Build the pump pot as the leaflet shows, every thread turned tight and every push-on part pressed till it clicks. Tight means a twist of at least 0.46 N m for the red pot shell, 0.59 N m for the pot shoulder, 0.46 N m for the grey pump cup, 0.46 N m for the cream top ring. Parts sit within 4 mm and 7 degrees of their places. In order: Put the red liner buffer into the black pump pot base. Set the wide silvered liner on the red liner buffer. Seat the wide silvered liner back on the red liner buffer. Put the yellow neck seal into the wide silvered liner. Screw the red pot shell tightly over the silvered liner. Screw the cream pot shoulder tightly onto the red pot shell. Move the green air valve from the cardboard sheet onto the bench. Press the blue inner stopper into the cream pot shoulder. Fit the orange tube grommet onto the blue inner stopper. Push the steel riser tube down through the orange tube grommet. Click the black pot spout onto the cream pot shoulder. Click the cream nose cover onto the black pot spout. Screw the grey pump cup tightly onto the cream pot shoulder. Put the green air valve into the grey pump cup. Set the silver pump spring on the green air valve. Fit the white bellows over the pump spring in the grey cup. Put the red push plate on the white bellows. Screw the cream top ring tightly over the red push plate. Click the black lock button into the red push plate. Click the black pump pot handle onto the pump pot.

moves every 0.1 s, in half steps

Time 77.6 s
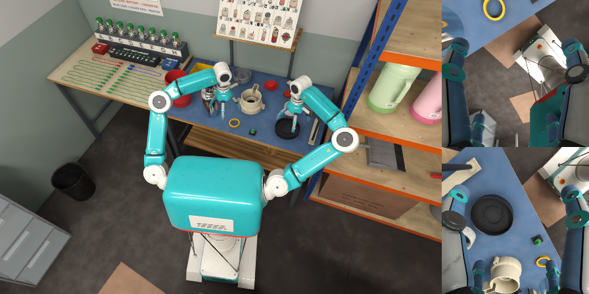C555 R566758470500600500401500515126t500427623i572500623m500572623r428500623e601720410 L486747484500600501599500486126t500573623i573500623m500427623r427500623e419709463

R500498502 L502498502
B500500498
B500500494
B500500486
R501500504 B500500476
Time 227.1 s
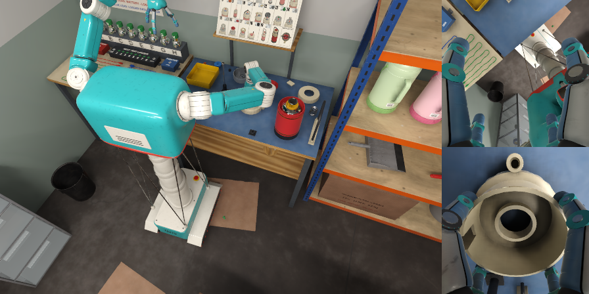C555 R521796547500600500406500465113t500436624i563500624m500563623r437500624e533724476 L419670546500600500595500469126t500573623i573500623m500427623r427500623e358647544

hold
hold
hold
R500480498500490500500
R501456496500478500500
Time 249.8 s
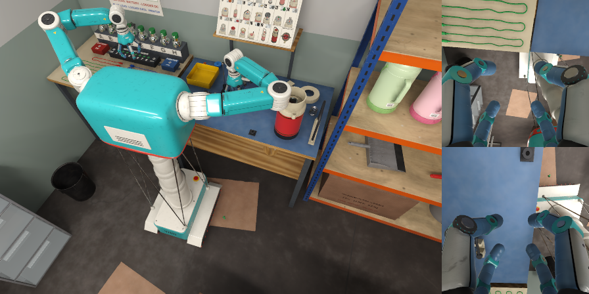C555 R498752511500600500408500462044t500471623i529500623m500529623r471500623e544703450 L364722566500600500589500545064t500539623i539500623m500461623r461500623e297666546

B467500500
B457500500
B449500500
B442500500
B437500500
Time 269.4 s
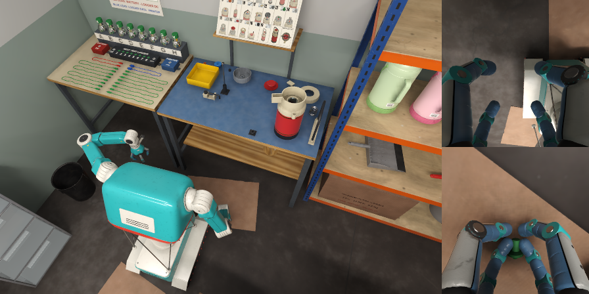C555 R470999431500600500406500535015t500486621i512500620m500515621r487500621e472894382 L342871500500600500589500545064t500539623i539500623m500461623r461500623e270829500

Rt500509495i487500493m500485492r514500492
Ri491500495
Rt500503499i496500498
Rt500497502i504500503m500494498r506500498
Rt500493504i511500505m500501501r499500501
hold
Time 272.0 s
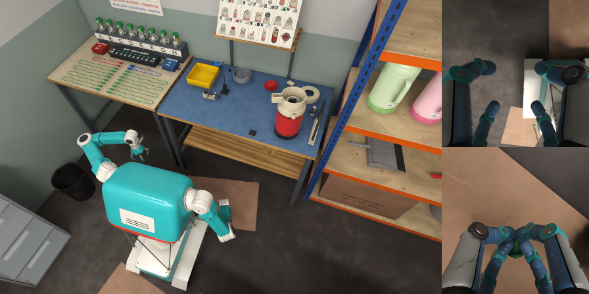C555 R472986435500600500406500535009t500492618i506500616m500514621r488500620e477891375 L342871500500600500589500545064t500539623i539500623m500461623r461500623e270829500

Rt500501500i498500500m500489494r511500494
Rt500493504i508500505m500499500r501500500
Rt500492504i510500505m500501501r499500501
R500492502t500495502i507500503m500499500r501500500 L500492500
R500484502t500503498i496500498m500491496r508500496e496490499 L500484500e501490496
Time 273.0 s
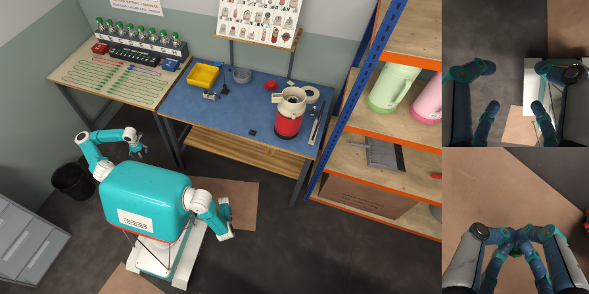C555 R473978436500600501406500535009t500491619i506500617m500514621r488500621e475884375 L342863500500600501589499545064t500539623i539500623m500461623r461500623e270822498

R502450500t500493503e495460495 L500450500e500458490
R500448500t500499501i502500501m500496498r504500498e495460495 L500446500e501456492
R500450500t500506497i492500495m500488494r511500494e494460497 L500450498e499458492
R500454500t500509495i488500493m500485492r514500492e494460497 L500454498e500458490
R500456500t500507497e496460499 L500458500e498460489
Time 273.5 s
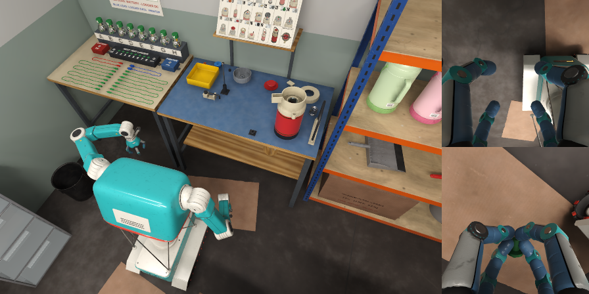C555 R473965436500600501406500535011t500491618i507500617m500515621r488500621e474873374 L342850500500600501589499545064t500539623i539500623m500461623r461500623e270810496

R500458500t500503499i495500498e496460499 L500456500500500498500e498460489
R500460500t500498501i503500502m500492496r506500496e496460501 L500460498e498462489
R498458500t500492503i510500505m500500501r498500500e496460499 L500458498e499460492
R500458500t500493503m500500501r498500501e496460499 L498460498e501460492
R500458498t500499501i502500501m500494498r504500498e496460499 L498458500e501460492
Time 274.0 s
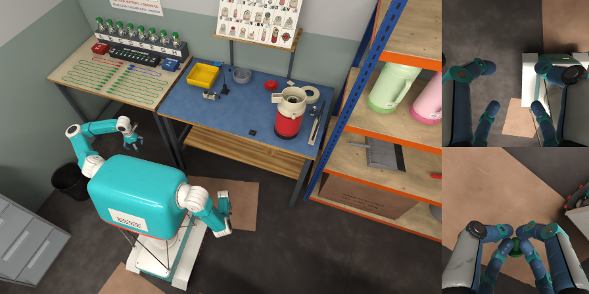C555 R473954436500600501406500535016t500486621i512500620m500515622r487500621e473862374 L342839500501600501589499545064t500539623i539500623m500461623r461500623e270799493

R500458498t500507497i491500496m500487493r512500494e496460499 L500458500e501460492
R500460500t500509495i488500493m500485491r514500492e496460499 L500458500e501460492
R500460500e498460502 L500458498e501460494
R498460498t500503498i496500497e498460500 L500460498e501460494
R500458498t500496502i505500503m500494497r505500498e496460499 L500460498e501462492
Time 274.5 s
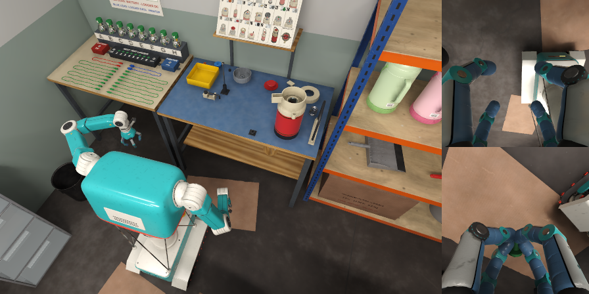C555 R473943436500600501406500535009t500492618i505500616m500514621r489500621e472851374 L342828500501600501589499545064t500539623i539500623m500461623r461500623e270788492

R500458500t500492504i511500506m500501500r498500501e496460501 L498458500e501462492
R500454500e498458500 L498454500e501458494
R498456498t500498501i503500501m500497498r503500498e498458500 L500456500e501458494
R500458498t500506497i492500495m500489494r511500494e498458502 L500458498e501458494
R500460500t500510495i486500492m500485492r514500492e498458502 L500460498e501458494
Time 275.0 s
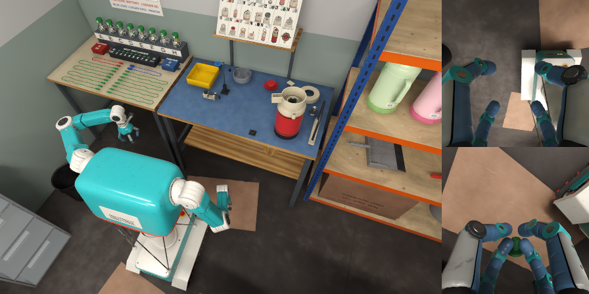C555 R473932436500600501406500535015t500487620i512500620m500515621r488500621e472840374 L342817500501600501589499545064t500539623i539500623m500461623r461500623e270776490

R500458500i489500494r514500492e498460502 L500460500e501460494
R498456498t500503498i495500497e498460498 L500456500e501460494
R498456498t500498501i502500501m500491495r507500496e498460498 L498456498e501460494
R500458498t500492504i511500506m500499500r497500501e498460502 L498458498e501460494
R500460498i510500505e497458504 L500460500e501460494
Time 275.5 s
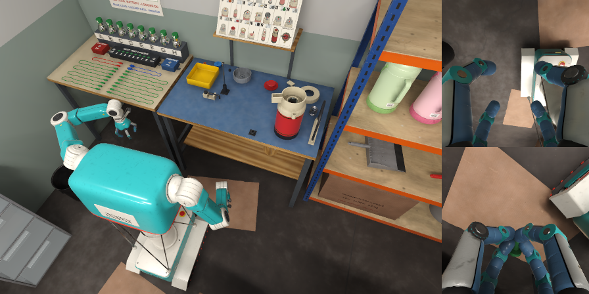C555 R473921435500600501406500535013t500489619i508500618m500515621r489500620e471829374 L342806500501600501589499545064t500539623i539500623m500461623r461500623e270765488

R500458500t500498501i503500502m500495498r502500499e497458504 L500458500e503458496
R500456500t500506497i492500496m500488494r511500495e498458502 L500456498e503458496
R500456498t500510495i487500493m500486492r514500492e498458500 L500456498e503458496
R500456498t500507496i490500494e500458500 L500456500e501458496
R498458498t500503498i495500497e500458502 L498458500e501460496
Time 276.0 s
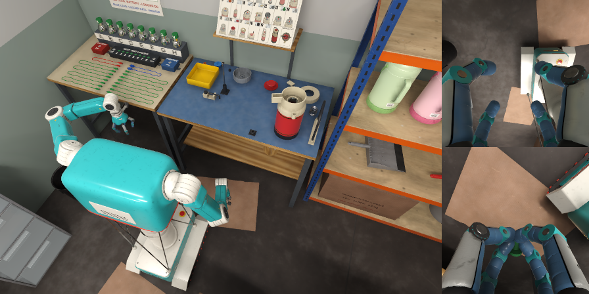C555 R473910435500600501406500535010t500492618i505500616m500515622r490500620e471817374 L342795500501600501589499545064t500539623i539500623m500461623r461500623e271754487

R500456498t500498501i502500501m500490495r506500496e500458502 L498456498e501458496
R500458498t500492504i511500505m500499499r496500501e497458504 L500458498e503458496
R500456498i510500505e498458502 L500456498e502458498
R498456500t500499501i503500502m500495498r502500499e500458502 L498456500498500502500e502458498
R498456500t500507496i491500495m500488494r511500494e500458502 L498456500e502458498
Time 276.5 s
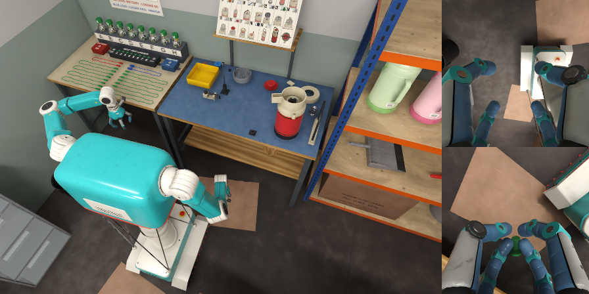C555 R472899435500600501406500535016t500485622i514500621m500514621r487500621e470805374 L342784500500600500589499545064t500539623i539500623m500461623r461500623e271742486

R500458498t500509495i487500493m500486492r514500492e500458502 L500458498500500500500e501460496
R500458498i490500494e499458504 L500460498e499460496
R498462498t500502500i497500499m500487493r510500495e499458506 L500462500e501460496
R498468500t500494503i508500504m500496498r499500501e496458509 L500466500e501462496
R500474500498500500500t500493504i510500505m500499500r496500502e497468508 L500474498e498472498
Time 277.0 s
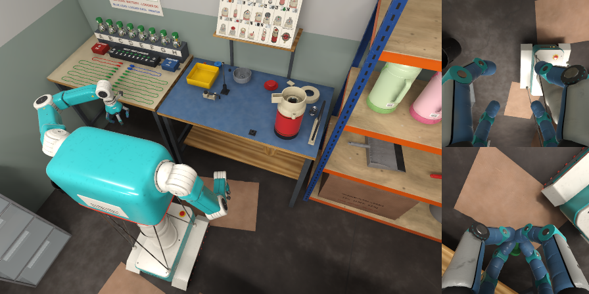C555 R472889435500600501406500535012t500491619i507500618m500515622r491500620e470794375 L342774500500600500589500545064t500539623i539500623m500461623r461500623e271731485

R500480500t500495502i508500503m500498499r498500501e499480504 L498482498e500482498
R500486498t500503499i497500499m500491496r506500497e502490498 L498488500e500490500
Rt500509495i488500493m500485492r513500492e502494498 L500490500
hold
Rt500504498i493500496m500485492r512500493
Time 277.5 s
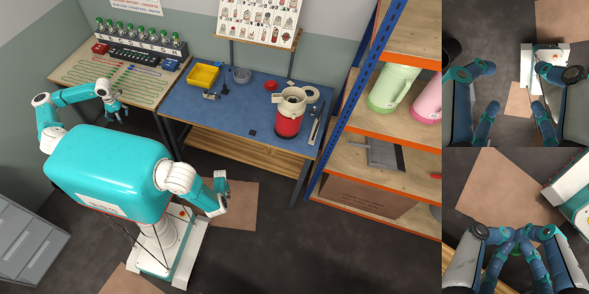C555 R472887434500600500406500535010t500492618i506500617m500515622r491500619e470791375 L342771500500600500589500545064t500539623i539500623m500461623r461500623e271728485

Rt500499501i501500501m500489494r506500497
Rt500492503i510500505m500499499r495500502
Rt500493503
Rt500496501i505500502m500497498r499500500
Rt500504498i495500497m500491495r508500496
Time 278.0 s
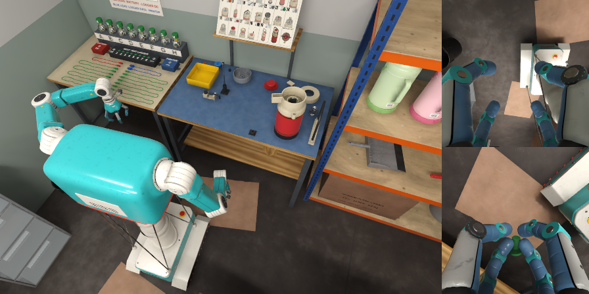C555 R472887435500600500406500535016t500485621i513500621m500515621r487500621e470791375 L342771500500600500589500545064t500539623i539500623m500461623r461500623e271728485

Rt500509495i488500493m500486492r514500492
Rt500508496i489500494
Rm500485492
Rt500500501i500500501m500488494r507500496
Rt500493504i510500505m500498499r496500502
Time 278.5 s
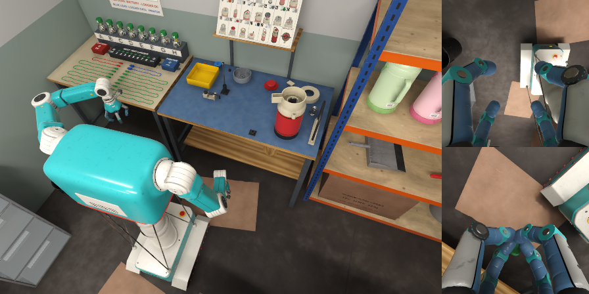C555 R472887435500600500406500535011t500491618i505500616m500516621r492500619e470791375 L342771500500600500589500545064t500539623i539500623m500461623r461500623e271728485

R500494502t500493504i510500505m500499500r495500503
R500472512504488499500t500496502i506500503m500497499r498500501e523492494
R500446524509472497500t500504497i495500497m500490495r507500496e552480491
R501418537512450492500t500511494i486500492m500484491r515500491e572468493
R500398547514432488500t500498502i503500503m500504503r494500503e572464495
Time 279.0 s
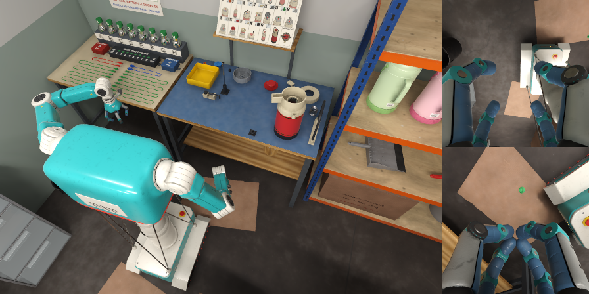C555 R473876440503600506401502514004t500490619i508500618m500508618r494500618e480787374 L342771500500600500589500545064t500539623i539500623m500461623r461500623e271728485

R501388551515420484500t500497503i504500503m500504503r496500503e569460502
R502384555516414479500t500494504i508500505m500507505r491500505e567454512
R502384557515412474500e565450524
R501386559514414470500e561448533
R503386560510420467500e555444543
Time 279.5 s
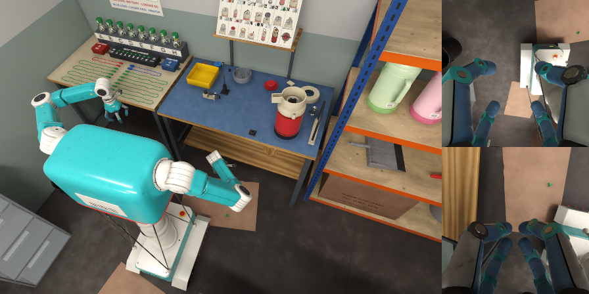C555 R474845456511596527423526441017t500485623i515500623m500515623r485500623e498774378 L342771500500600500589500545064t500539623i539500623m500461623r461500623e271728485

R505388562508424465500m500501500e550442550
R508390569508428465500
R511394573507430463500
R514400580506430458500
R519408585504430454500
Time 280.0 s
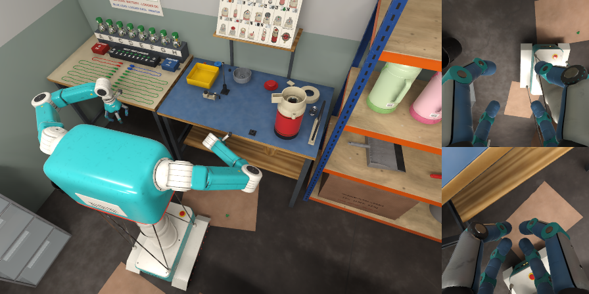C555 R477817476519587545490547412018t500485623i515500623m500516623r485500623e509758393 L342771500500600500589500545064t500539623i539500623m500461623r461500623e271728485

R528422594503430450500
R538440604502430445500
R545458610501432441500
R549472611501436441500e489456563
R549484609501446449500e481466562
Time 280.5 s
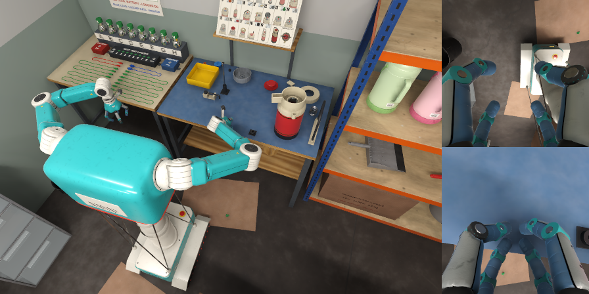C555 R487802505527574562566533432018t500485623i515500623m500516623r485500623e509743411 L342771500500600500589500545064t500539623i539500623m500461623r461500623e271728485

R550492603500458457500
R540498581499472469500
R528500556499484482500
R515500527
R504496509500498498500
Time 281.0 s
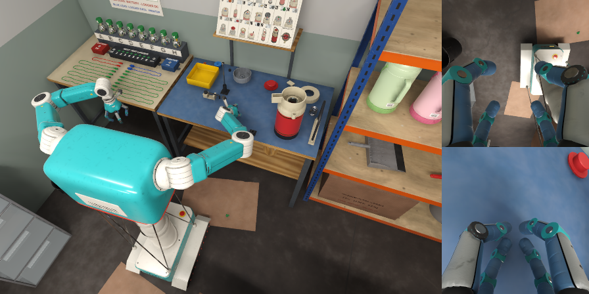C555 R497802525529567568586514450018t500485623i515500623m500516623r485500623e503740423 L342771500500600500589500545064t500539623i539500623m500461623r461500623e271728485

hold
hold
hold
hold
R499498496
hold
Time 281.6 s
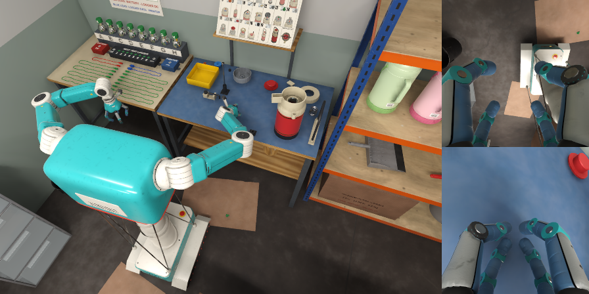C555 R497802524528567568586514451018t500485623i515500623m500516623r485500623e503740423 L342771500500600500589500545064t500539623i539500623m500461623r461500623e271728485

R500498498
hold
hold
R497478491500502502500t500497500i503500500m500503500r496500500
R495464481497504506500
R492476454492506511500r497500500
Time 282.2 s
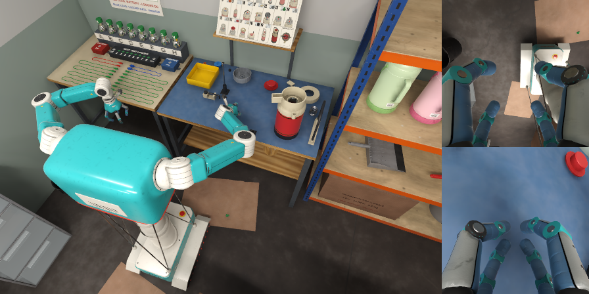C555 R496798522528569567584516449022t500482623i518500623m500518623r482500623e505738421 L342771500500600500589500545064t500539623i539500623m500461623r461500623e271728485

R485500424489510514500 L498498498
R482520399487512516500
R480530389487510516500e535496441
R478538386487510516500
R478544388487512516500
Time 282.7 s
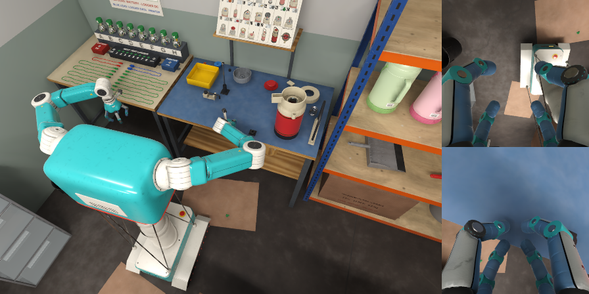C555 R491806493523580555576521438024t500482623i518500623m500519623r481500623e514737407 L342771500500600500589500545064t500539623i539500623m500461623r461500623e271729485

R479552392485514518500
R480560399483516517500
R480572411480518519500
R481586423478518520500
R482600440478520520500
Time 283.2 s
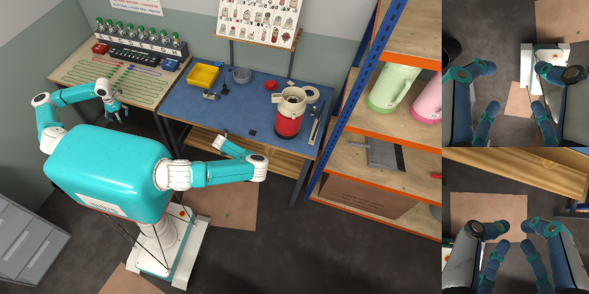C555 R486826469515592536561520423024t500482623i518500623m500519623r481500623e515744395 L342771500500600500589500545064t500539623i539500623m500461623r461500623e271728485

R483608448476524520500e477548506
R482608452474524520500
R483606450474524518500
R481604446475522514500
R482602442477520512500
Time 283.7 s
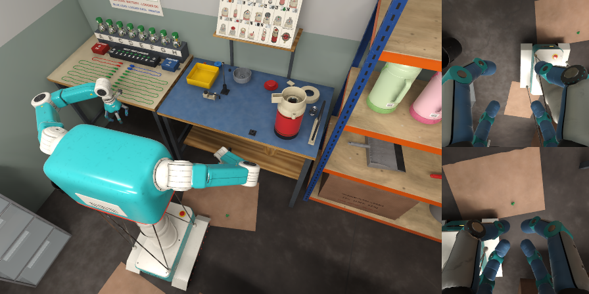C555 R480856454505599511540508409024t500482623i518500623m500519623r481500623e507758397 L342771500500600500589500545064t500539623i539500623m500461623r461500623e271728485

R482596442482518511500
R484588444484514507500
R487568457489510504500
R489544470493506503500
R495522483
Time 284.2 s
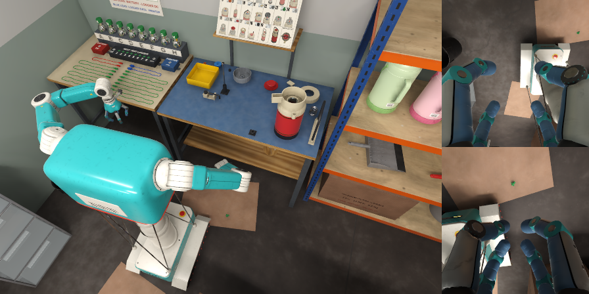C555 R476876442500600499530500405024t500482623i518500623m500519623r481500623e498770395 L342771500500600500589500545064t500539623i539500623m500461623r461500623e271728485

hold
hold
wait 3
R500496502
hold
hold
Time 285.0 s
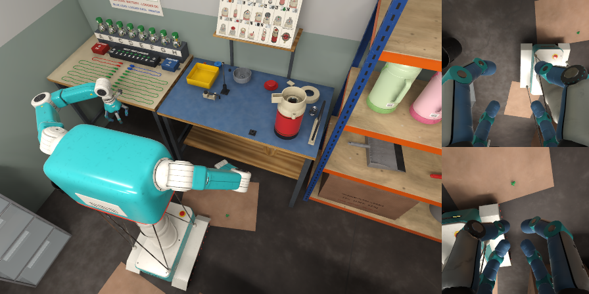C555 R477876442500600500530500405024t500482623i518500623m500519623r481500623e498770395 L342771500500600500589500545064t500539623i539500623m500461623r461500623e271728485

hold
Rt500497501i504500501m500503501r496500501
Rt500484504i520500505m500516504r483500504
Rt500468505i552500500m500535505r448500500
Rt500454500i568500488m500546500r432500488
Rt500463496i557500482m500540495r442500482
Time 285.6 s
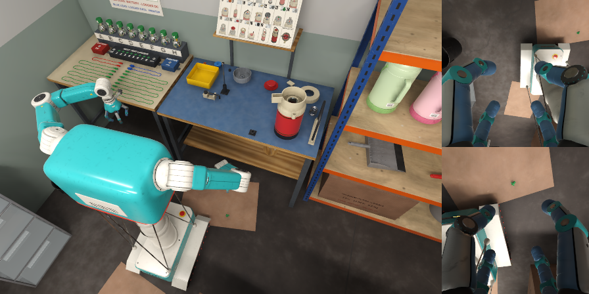C555 R477876442500600500530500405084t500451629i562500627m500548629r438500627e498770395 L342771500500600500589500545064t500539623i539500623m500461623r461500623e271728485

Rt500476494m500524494
Rt500490497i513500490r486500490
Ri506500495r494500495
Ri503500497
Ri503500497m500501500 B500500504
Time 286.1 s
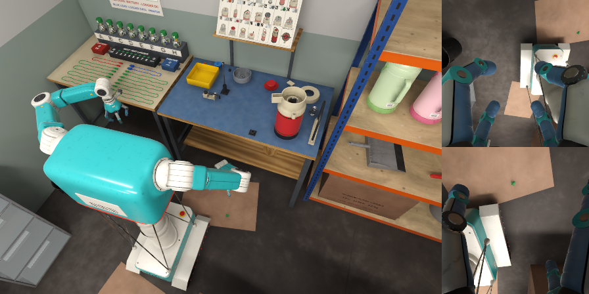C555 R476876442500600500530500405126t500427623i594500610m500572623r405500609e498770395 L342771500500600500589500545064t500539623i539500623m500461623r461500623e271728485

B500500516
B500500535
R500496502 B500501551
L496498499 B500502556
B502502562
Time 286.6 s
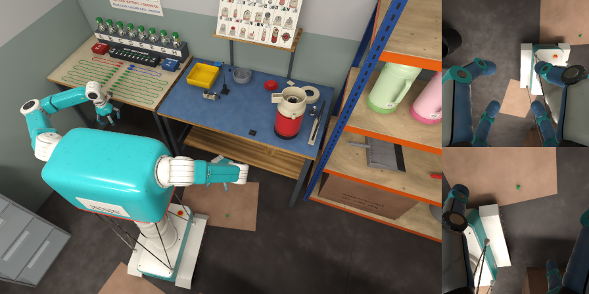C555 R470875451500600500540500408126t500427623i596500609m500573623r404500609e496770408 L330771493500600501584499554064t500539623i539500623m500461623r461500623e261728472

B504500556
B503497535
L507500507
R505500497
L502498502
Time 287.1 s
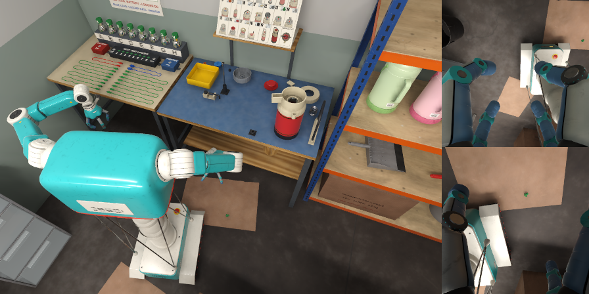C555 R462875462500600500549500413126t500427623i596500609m500573623r404500609e492770422 L318771490500600501578499562064t500539623i539500623m500461623r461500623e252729463

R500500502
hold
L504498501
hold
hold
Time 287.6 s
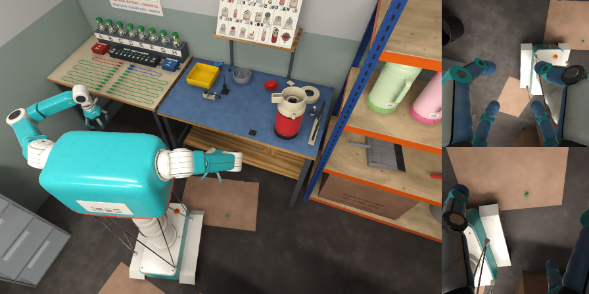C555 R461875462500600500549500413126t500427623i596500609m500573623r404500609e491770422 L318771490500600501578499563064t500539623i539500623m500461623r461500623e252729462

hold
R511506482500506500500t500505500m500496500 B500500500
R523514462500512500500t500512500m500488500
R532520449500516500500m500488500
R532520445500518500500t500510499m500489499
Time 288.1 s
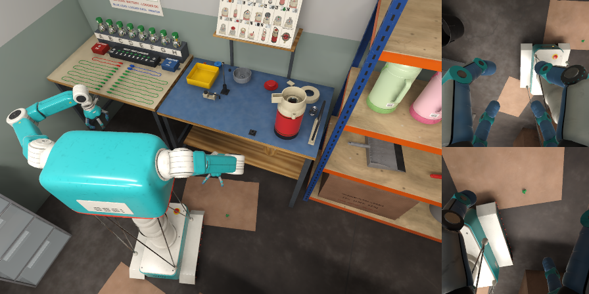C555 R465878456500600500542500409112t500437624i596500609m500562624r404500609e494771417 L318771491500600501578499563064t500539623i539500623m500461623r461500623e252729462

R533522441500520500500t500507499m500489499
R533522443500520500500t500506500m500489500
R527518450500516502500t500505500m500487500
R523512464500512500500t500506500m500487498
R514506480500506500500t500507500m500488495
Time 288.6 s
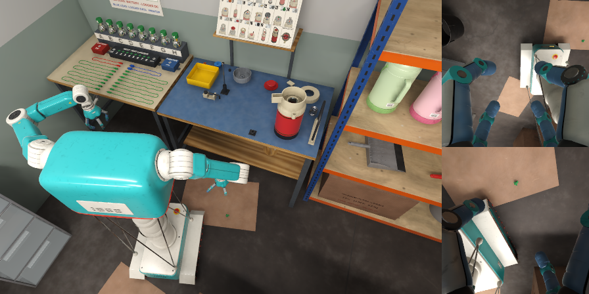C555 R473883441500600500527500404085t500447623i596500609m500545623r404500609e498771406 L318771490500600501578499563064t500539623i539500623m500461623r461500623e252729462

Rt500508500m500488491
R502500500500500500500t500508500m500488490
Rt500508497m500489493
Rt500509494m500489496
R500504502t500510491m500490499 L502502502
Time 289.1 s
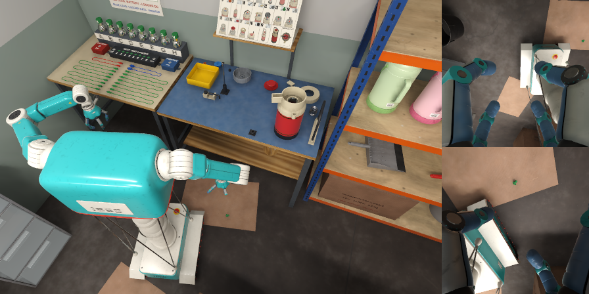C555 R474883440500600500526500404054t500460620i596500609m500527612r404500609e498771405 L318771490500600501578499563064t500539623i539500623m500461623r461500623e252729462

R500508502t500512491m500494500e501508492 L502506502e494506497
R502514500t500511494m500495500e504516489 L502514502e494514497
R502520500t500508497e504524487 L502520502e494520497
R502526502t500506499e504530489 L502526502e494524497
R500534502t500505500e504536491 L502532502e494530499
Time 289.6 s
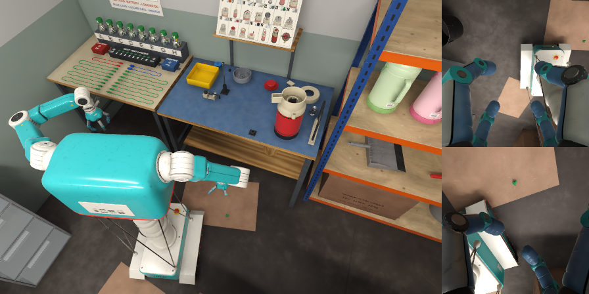C555 R474888440500600500526500404031t500475612i596500609m500520611r404500609e498777404 L318776490500600501578499563064t500539623i539500623m500461623r461500623e252734462

R500540502t500505500m500499500e504542491 L502538502e494538499
R500544500t500503499m500497499e502546490 L501542504e494542499
R500550500m500499500e497548491 L499548504e494544497
R502552500t500502499m500497499e495548493 L500552502e494546497
R502546500t500505498i497500503m500493496r504500503e499544492 L502546500e494542499
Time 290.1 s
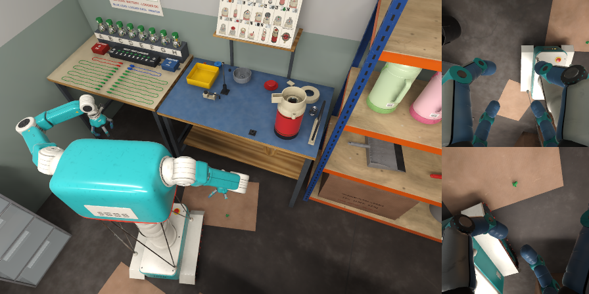C555 R473901440500600500526500404025t500480611i596500608m500518611r404500609e497790403 L317789490500600501578500563064t500539623i539500623m500461623r461500623e252746463

R502542500t500501500i501500500m500501500r499500500e501542492 L502540502e496540501
R502538500t500500501e505540493 L502536502e496538501
R502540502e503542494 L502540502e496540501
R502538502e505540495 L502538502e496538501
R500540500e503540494 L502540502498500500500e494538501
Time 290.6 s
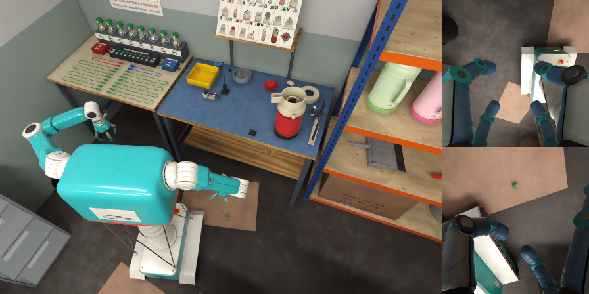C555 R474913440500600500526500404023t500481611i595500610m500518611r404500609e497801403 L318800490500600501578499563064t500539623i539500623m500461623r461500623e251757464

R500538500e503540494 L502538502e496538501
R500538500e503540492 L502536502e496538501
R502538500498500500500e505540493 L502536502e494536501
R502542500e505542495 L500540502e494540501
R500544500e503544494 L500544502e496544501
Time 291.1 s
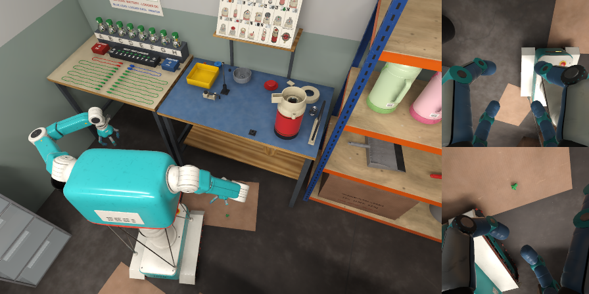C555 R474924439500600499526499404024t500481611i595500610m500518611r404500608e497813403 L318811490501600500578500563064t500539623i539500623m500461623r461500623e251769465

R500542502e505542495 L500542502e495542503
R500542500e505542495 L502542502e495542503
R502542500e505542495 L502542500e495542503
R500540500e505540493 L502540500e495540503
R500542500e503542494 L502542502e495542503
